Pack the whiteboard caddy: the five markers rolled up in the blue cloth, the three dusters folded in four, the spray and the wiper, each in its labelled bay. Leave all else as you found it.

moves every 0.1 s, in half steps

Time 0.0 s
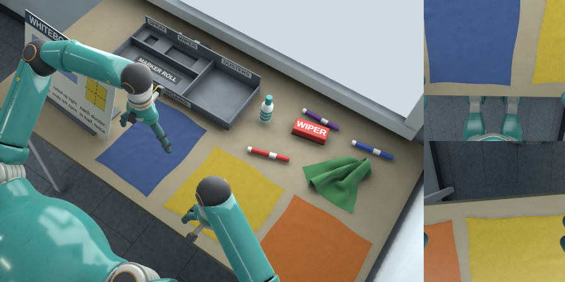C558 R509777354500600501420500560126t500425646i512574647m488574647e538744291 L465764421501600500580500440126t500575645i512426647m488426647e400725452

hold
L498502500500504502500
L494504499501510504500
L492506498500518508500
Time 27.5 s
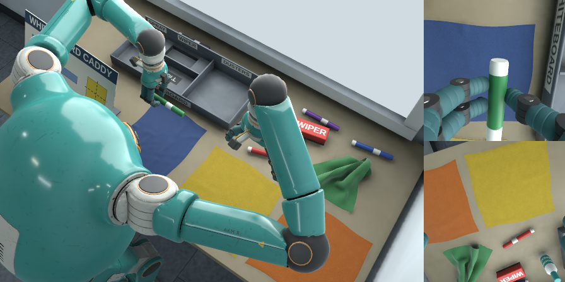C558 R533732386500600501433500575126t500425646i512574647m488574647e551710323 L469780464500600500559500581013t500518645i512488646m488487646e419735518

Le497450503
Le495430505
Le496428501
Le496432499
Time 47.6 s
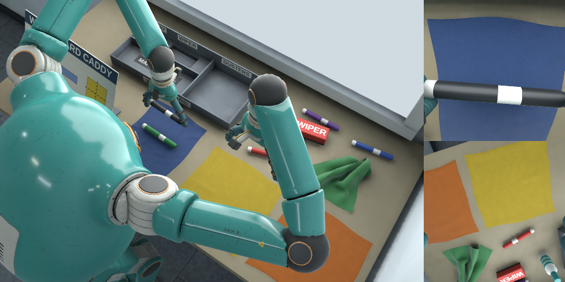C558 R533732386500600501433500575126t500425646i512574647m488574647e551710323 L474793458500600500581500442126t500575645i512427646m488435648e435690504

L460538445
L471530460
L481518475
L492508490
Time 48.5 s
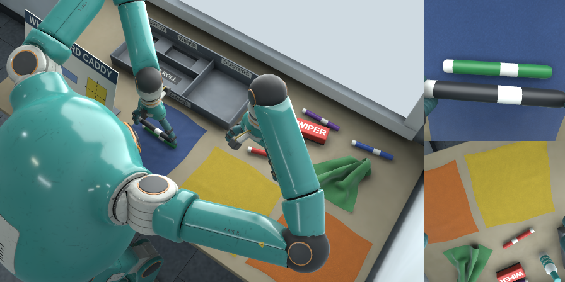C558 R533732386500600501433500575126t500425646i512574647m488574647e551710323 L467800449500600500581500442126t500575645i512427646m488435648e443694501

L496526493500498500500e520516493
L494534490
L496532493500498500500
L495530497
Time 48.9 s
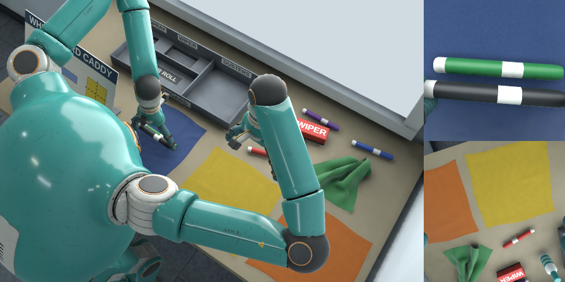C558 R533732386500600501433500575126t500425646i512574647m488574647e551709323 L466807447500600500582500443126t500575645i512427646m488435648e447700500

L500520500
L500516500
L501512502
hold
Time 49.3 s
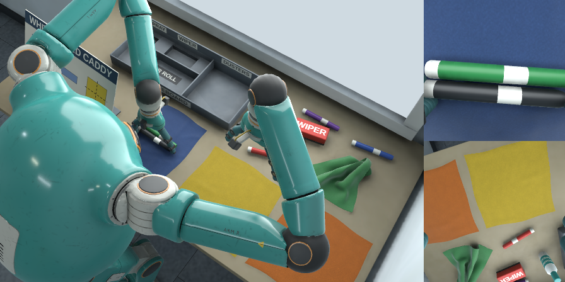C558 R533732386500600501433500575126t500425646i512574647m488574647e551710323 L466811447500600500582500443126t500575645i512427646m488435647e448703501

L501502502
hold
hold
hold
Lt500496502i500507502m500499500
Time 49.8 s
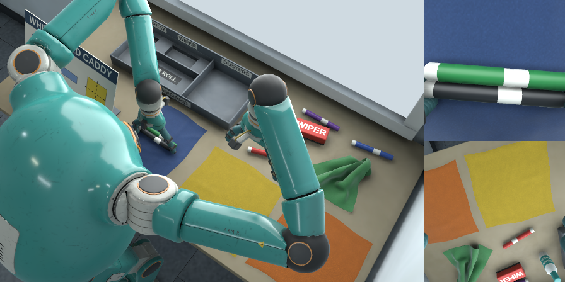C558 R533732386500600501433500575126t500425646i512574647m488574647e551710323 L466811448500600500582500443126t500575645i512427646m488435648e448703501

Lt500501500i500500501m500500499
Lt500501500i500499500m500498500
Lt500502499i500498500m500496500
Lt500503498i500497499m500495500
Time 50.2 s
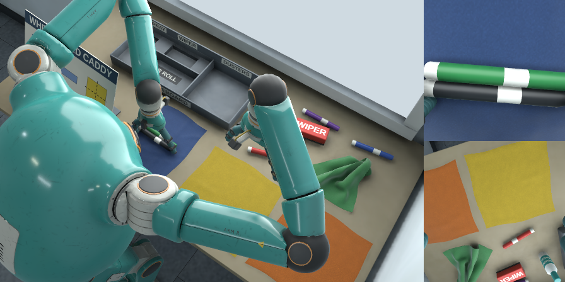C558 R533732386500600501433500575126t500425646i512574647m488574647e551710323 L466811448500600500582500443126t500577644i512425646m488433647e448703501

Lt500507495i500493496m500488496
Lt500508495i500492495m500485494
Lt500505497
hold
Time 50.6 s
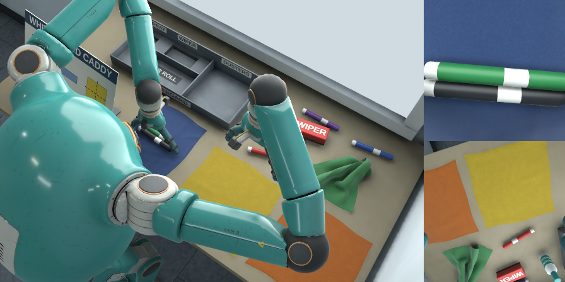C558 R533732386500600501433500575126t500425646i512574647m488574647e551710323 L466811448500600500582500443126t500585640i512417641m488419643e448703501

Lm500497498
hold
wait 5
L500498500
L500494500
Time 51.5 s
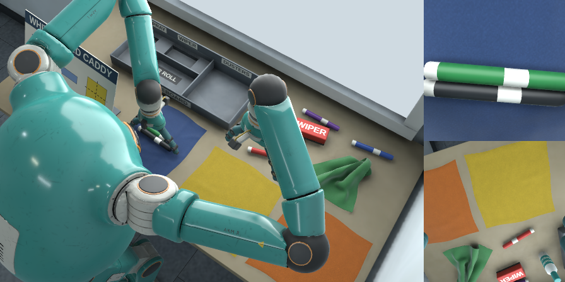C558 R533732386500600501433500575126t500425646i512574647m488574647e551710323 L466811448500600500582500443126t500585640i512416641m488416641e448703501

L500486500
L500478500
L500470500e490466498
L501462502
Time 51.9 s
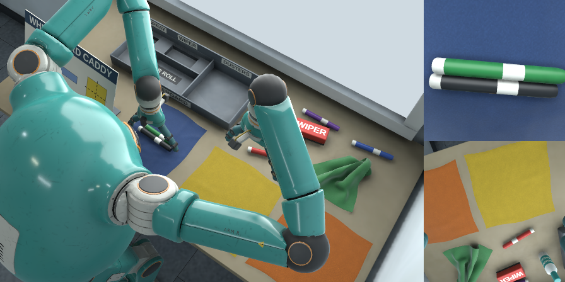C558 R533732386500600501433500575126t500425646i512574647m488574647e551710323 L466806447500600500582500443126t500585640i512416641m488416641e447699500

L504454507
L507444512
L514434520
L516426527
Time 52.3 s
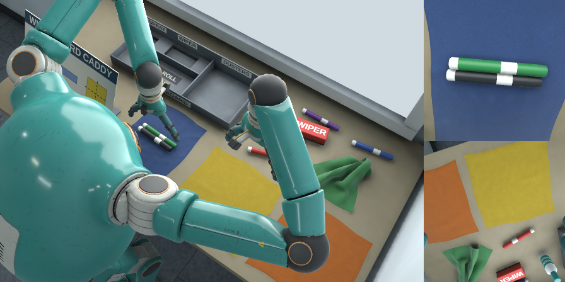C558 R533732386500600501433500575126t500425646i512574647m488574647e551710323 L468794450500600500582500443126t500585640i512416641m488416641e439689501

L515434524e454458501
L512452517
L508474508
hold
